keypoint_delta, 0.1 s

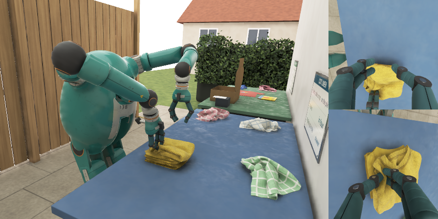R -12 395 877, 17 93 32, 42 -37 83, 0, tips 0 -7 147, 12 6 148, -12 7 148. L 93 317 1022, 3 100 0, 89 -2 -46, 36, tips 0 27 145, 12 -26 147, -12 -26 147. Base. Camera 1290, 1 26 97, 100 -4 0

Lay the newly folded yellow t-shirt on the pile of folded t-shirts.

R495504495498502495498503495t500527483i500478488m500477488 L500500500496501502504500498t500500500i500499501m500500500 B500500500
